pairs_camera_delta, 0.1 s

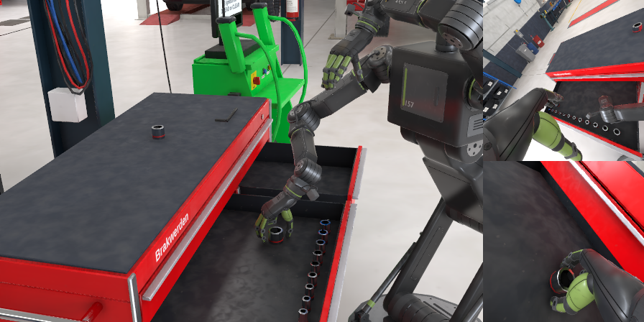R 103 227 1694, 3 92 39, -98 11 -19, 58, tips 15 10 124, 24 83 125, 6 83 125, -10 41 64, -21 39 59. L 272 -215 1497, 3 92 38, 87 -22 45, 96, tips 15 12 123, 21 -106 124, 4 -106 125, -13 -107 122, -28 -104 102. Camera 1606, -3 -92 -38

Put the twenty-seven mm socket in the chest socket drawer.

R: position x=+0 y=-2 z=+0 rotation rx=-0.1 ry=+0.0 rz=+0.1 grip=+5 thumb thumb_x=+0 thumb_y=-4 thumb_z=+0 index index_x=+0 index_y=+5 index_z=+0 middle middle_x=+0 middle_y=+4 middle_z=+0 ring ring_x=+0 ring_y=+0 ring_z=+1 little little_x=+0 little_y=+1 little_z=+0 | L: position x=+0 y=+0 z=+0 rotation rx=+0.0 ry=+0.0 rz=+0.1
